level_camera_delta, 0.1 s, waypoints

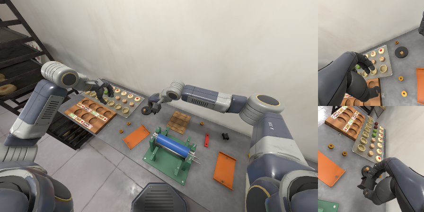R -25 500 418, 0 100 1, -76 -1 65, 22, tips 16 28 124, 23 65 125, 6 65 125, -10 42 57, -21 40 52. L -270 390 401, 0 100 0, -18 0 -98, 41, tips 15 -19 124, 24 -75 125, 6 -74 125, -10 -41 66, -22 -39 59. Base. Head 0 48. Camera 1530, 0 75 67, 100 0 0

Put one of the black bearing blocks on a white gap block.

R501477442499491500485t502527490i499487495m499486495r501500500l500500500 L500500500500500500501t500500500i500500500m500500500r500500500l500500500 B500500500 E502500
